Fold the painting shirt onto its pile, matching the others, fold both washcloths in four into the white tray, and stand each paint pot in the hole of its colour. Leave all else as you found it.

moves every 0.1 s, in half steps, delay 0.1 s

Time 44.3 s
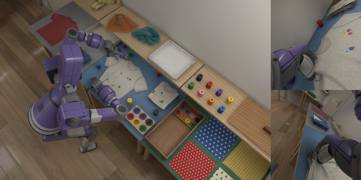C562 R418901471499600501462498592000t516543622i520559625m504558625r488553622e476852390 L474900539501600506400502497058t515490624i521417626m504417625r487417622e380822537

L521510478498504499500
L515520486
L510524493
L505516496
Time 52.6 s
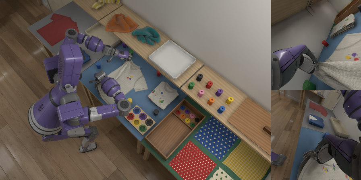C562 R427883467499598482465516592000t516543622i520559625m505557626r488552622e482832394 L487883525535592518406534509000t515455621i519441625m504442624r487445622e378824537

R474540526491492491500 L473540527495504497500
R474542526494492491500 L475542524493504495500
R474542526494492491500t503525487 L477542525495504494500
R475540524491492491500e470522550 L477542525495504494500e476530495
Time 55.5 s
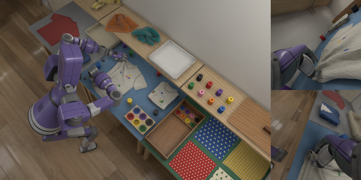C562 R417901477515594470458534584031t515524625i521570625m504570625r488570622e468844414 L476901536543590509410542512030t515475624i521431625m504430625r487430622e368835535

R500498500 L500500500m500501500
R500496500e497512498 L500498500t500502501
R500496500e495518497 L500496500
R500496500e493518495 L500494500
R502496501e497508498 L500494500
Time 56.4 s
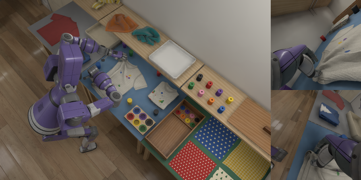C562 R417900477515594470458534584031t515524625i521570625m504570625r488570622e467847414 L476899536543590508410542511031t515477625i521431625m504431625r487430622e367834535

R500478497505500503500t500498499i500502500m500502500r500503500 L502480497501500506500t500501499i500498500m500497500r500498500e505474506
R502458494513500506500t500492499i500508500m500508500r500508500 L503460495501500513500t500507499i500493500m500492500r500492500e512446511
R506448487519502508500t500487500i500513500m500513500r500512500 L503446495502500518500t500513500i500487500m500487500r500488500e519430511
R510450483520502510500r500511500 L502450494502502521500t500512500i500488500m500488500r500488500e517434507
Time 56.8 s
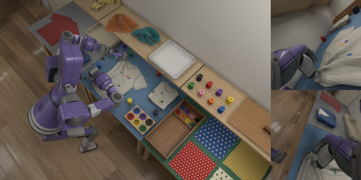C562 R417894477513596475457528586039t515520624i521574625m504574625r488575622e468846412 L476894535539592509408538511038t515480624i521426625m504426625r487426622e369829536

R515458479517500510500 L511456488502502521500m500493500r500493500e527446504
R520470472514500508500t500497500 L520468480499504519500
R528478464513502506500 L531476470497504518500
R537480455511502505500 L541478463497504518500
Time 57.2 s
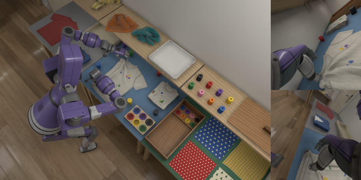C562 R420887472507599487456515589057t515511624i521583625m504583625r487583622e474845402 L478887532526596508404524514058t515489624i521417625m504417625r487416622e374818537

R546482446511502505500 L552480451497504518500
R552486437511502505500 L562482441497504518500
R560490430510502507500 L570488432497504518500
R563494425510502507500 L578490425498504516500e602482470
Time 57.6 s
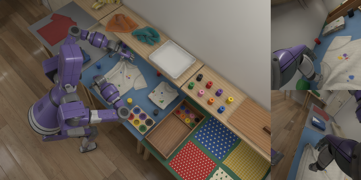C562 R429883461503600495457505590057t515510624i521583625m504583625r487584622e480845384 L489883522513599506402512516058t515490624i521417625m504417625r487416622e387814536

R559496431509502504500e522442383 L572496431498502513500e596484465
R550498440508502503500e528380409 L561496443499502512500
R533498464e522388449 L534500466
R515498486e508448479 L513500485
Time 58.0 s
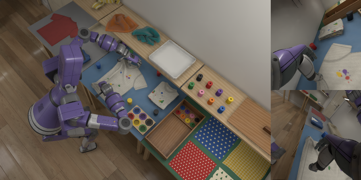C562 R441882448500600502458498591057t515510624i521583625m504583625r488584622e485834361 L502882508503600505402503518058t515490624i521417625m504417625r487416622e406811529

R501500498499500502500e501488498
hold
hold
hold
hold
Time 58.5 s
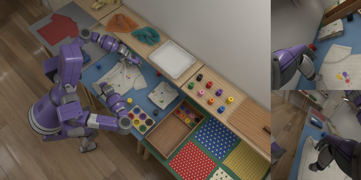C562 R441882447499600502459498591057t515510624i521583625m504583625r488584622e486827359 L503882508504600505402503518058t515490624i521417625m504417625r487416622e409811528

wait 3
R506510499e502486501 L504508498
R511520498e503472502 L507518493500502500500
R517528497e505462503 L508530489500504500500
R517536497e504466508 L509538487500504500500
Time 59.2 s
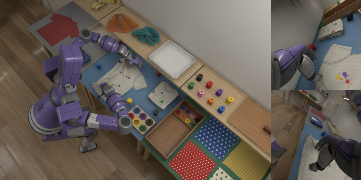C562 R443885447499600502459498591057t515510624i521583625m504583625r488584622e486823359 L504885507504600505402503519058t515490624i521417625m504417625r487416622e410813527

R515540496502500501500e503474507 L509542487500504500500
R515542496e501484508 L508542489500504500500
R511542495e501500506 L506542492500504500500
R507542497e501512506 L505542493500504500500
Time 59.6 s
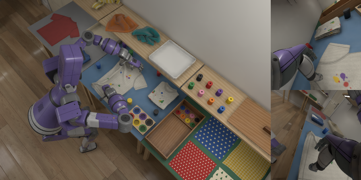C562 R445892446499600502459497591057t515510624i521583625m504583625r488584622e487819360 L505892504504600505402503521058t515490624i521417625m504417625r487416622e413816525

R504542498e500514510 L503542495
R504542498e501506516 L502544497
R501536498e501508513 L502536501
R500528500 L500528500
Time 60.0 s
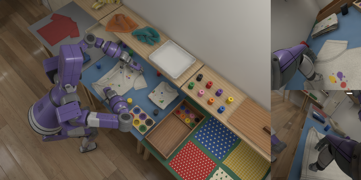C562 R446901446499600502458497591057t515510624i521583625m504583625r488584622e487821363 L506901504504600505403502523058t515490624i521417625m504417625r487416622e416821524

R498516499 L500514500
hold
hold
hold
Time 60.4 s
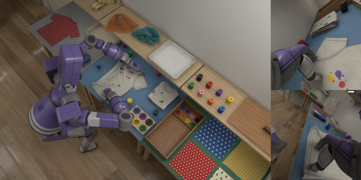C562 R446904446499600502458498591058t514510624i521583625m504583625r488584622e487822364 L506904503504600505403502523058t514490624i521417625m504417625r487416622e416823523

R500504503t501502500i500499500r500496500 L497504500t501496500i500502500m500501500r500505500
R499504504t501510500i500495500m500498500r500494500e501494508 L496504502t501488500i500506500m500503500r500506500
R498504506t502522497i500488499m500494499 L493504503t502477497i499512499m500506499
R500504507t503534494i500483498m500491499 L493504503t503467492i499518497m500510498r500503500
R500504507t503532491i500482496m500489498r500496500 L493504503t503470492i499518497m500511498r500505500
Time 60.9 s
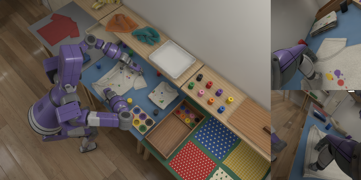C562 R446904446499600502458498591048t515516624i521578625m504581625r488579622e487821365 L505904504503600505403502523045t515481624i521422625m504420625r487422622e416823523

R498502506t502521494i500486497m500489499r500492500 L493502503t502483495i500513498m500510499r500508500
R497500505t500507499i500492499m500491500r500490500 L493500503t500498501i500506500m500507500r500509500
R498500506t499496503i500498501r500490500 L493498503t499505503i500501500r500508500
R498500506t498493504i500499501r500492500 L495500504t499508504i500499501m500501501r500504500
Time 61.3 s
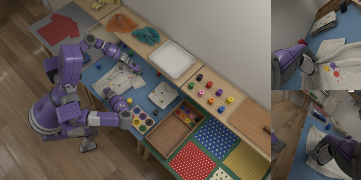C562 R446904448499600502458497591004t517545618i521561623m504567624r488570622e487822367 L504904504504600505403503523005t517456618i520439623m504433623r487430622e414823524

R498500506t499493503i500500501 L495500504t498513504i500496501m500500501r500501500
R498500506t499492503i500502501m500500501r500498500 L494500501t498515504i501494502m500499501r500499500
R500500507t499488504i500505502m500500502r500502500 L494500501t499510503i501497502m500500501r500501500
R500502507t498488504 L493502503t500502501i500498501m500499501r500504500
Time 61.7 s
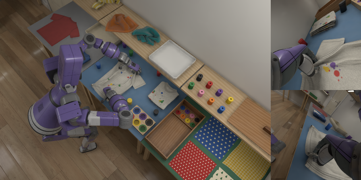C562 R445904449499600502459497591009t517539621i521561624m504565624r488563622e487822367 L503904505504600505403503523018t515467623i521436624m504433624r487433622e414822525

R500502507t498493503i500501502m500499501r500499500 L493502503t501492499i500503500m500501500
R499504504t499499501i500499500m500499500r500495500 L493504503t502482495i499509497m500504498r500503500
R499504504t500508498i500494499m500497499r500494500 L493502503t503475490i500514495m500507497r500502500
R501506506t501518494i500490497m500494498r500495500 L493502503t503476489i500514495m500508497r500502500
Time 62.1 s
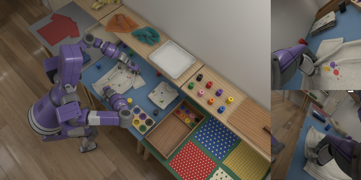C562 R445904450499600502458497591017t516533624i521564626m504565625r488563622e487822369 L501904505504600505403503523014t516464622i521437625m504434625r487436622e413822526

R500506507t502523491i499487495m500492497 L495500504t502483492
R500504507t503523489i499487494m501492497 L494500501i499511496m500504499
R498500506t502520491i499487495m501494498r500499500 L494500501t502483492i499512496m500504499r500502500
Rt503519491r500499500 Lt502483492i499514496m500505500r500502500
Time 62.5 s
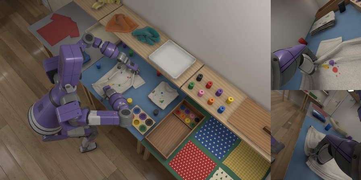C562 R445904452499600502459497591000t516545620i520558624m504557623r488558622e487823370 L500904505504600505403503523000t517455620i521440623m504439623r487438622e411822527

Ri500486495m500496499r500498500 Lm501505499r500502500
Rt503520490i500484494m500495498r500497500 Lt502482491i499515495m501506499r500502500
Lt502480490i499516494m501506498r500503500
Ri499483494m500495498 Lm500506498
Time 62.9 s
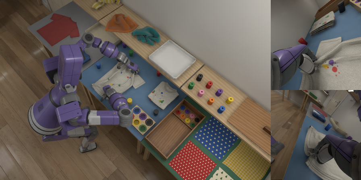C562 R445904452499600502458497591000t516546621i521559624m504556623r488557622e487823370 L500904505504600505403503523000t517455620i521440624m504441623r487440622e411822527

Rm500494498r500499500
Rt503520489 Lr500501500
Rt503521489i499482493r500499500 Lt502479490m500506498
Rr500499500 L499500502i499517494
R499492502m500494498 L496490502501500498500r500501500
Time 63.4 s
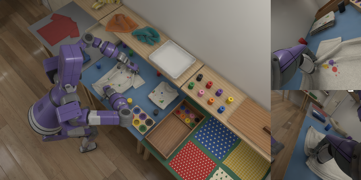C562 R445904452499600502458497591000t516546621i522558625m504555623r488554622e487823370 L500904506504600505403503523000t517455621i521440625m504441624r487443622e411822527

R497480505499502502500r500499500 L495480504502498497500t502479489i499518493m501507497
R493464507 L491464509502498494500t502478489r500502500
R490456510499502502500t503521489i497482492r500499500 L489456509503498492500m500507497
R488452513498504503500 L486452512505498493500
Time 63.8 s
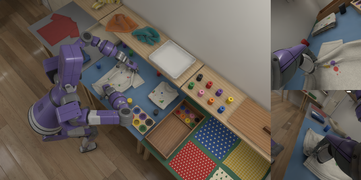C562 R444899453498600502459497591000t516548620i523558625m504551622r488553622e487821371 L498899507507600506403505522000t517454621i521440625m505441624r487444622e408820528

R487454515r500499500 L486454512505498493500i499519493
R487454515498504503500i498481492 L484454516503498492500
R484456516498504503500 L481456516504496491500t502478488m501507497
R482456519498504506500 L480456518505494489500m501507497r500501500
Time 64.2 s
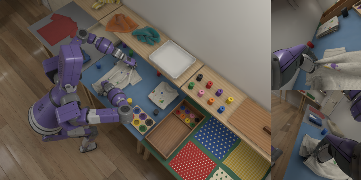C562 R441890456496600500462498593000t514548620i520559625m504551622r488552622e487815373 L495890510512599509403510521000t517455622i522440625m503442624r487445622e401817532

R480456520498504506500m501497499e495470524 L479458519507494490500
R479458522498506503500i501480492 L478460521505494489500t501477488
R478460524498506503500 L475462521505494489500
R477462525499504504500m500497498 L474462523507494490500
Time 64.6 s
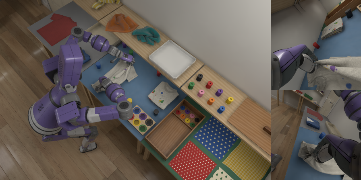C562 R437881460493600499465498594000t515548621i521559625m505551623r488552622e487809377 L491881514519597514403517517000t518455622i523440626m504442624r487446622e392815534

R477464525498504506500t503521489r500499500 L474464523506496492500i497519492
R474464526497504505500 L473464525506496492500m500507497
R474466526498504503500 L473466525506496492500
R473466527498504503500i497480492m500498499 L471468526506494492500i500520492
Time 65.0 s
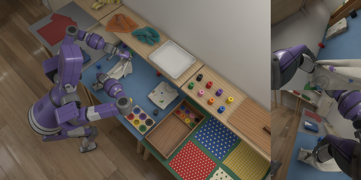C562 R432873465489599497468499595000t516549621i523559626m504550622r488552622e485806383 L486873519525595519404522515000t516454622i519440625m504442624r487446622e383815536

R473470527498506503500 L471470526506496492500m501507497
R477476525498504503500 L477476523505496493500
R482482519i499479491 L483482517503498495500
R491490509500502503500 L491492509
